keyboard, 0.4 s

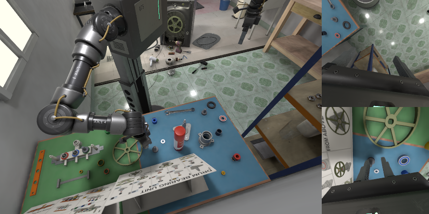R -137 745 300, 1 100 0, -62 0 78, 33. L 446 468 820, 0 100 0, 50 0 87, 110. Base. Camera 852, -5 81 59, 100 6 0

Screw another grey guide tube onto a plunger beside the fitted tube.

R> d42 f25 s1 q13
